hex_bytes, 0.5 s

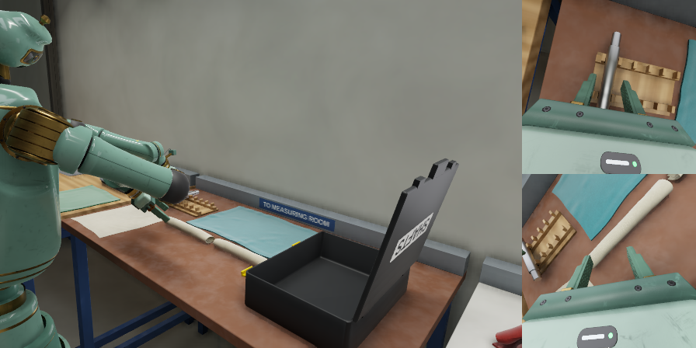R -313 440 1163, 60 72 36, 30 22 -93, 62. L -337 438 1451, 36 82 44, 76 1 -65, 45. Base. Camera 509, 1 24 97, 100 -4 0

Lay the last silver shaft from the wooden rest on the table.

64480362E61161BB1D7C57CD802923800800800966800800800
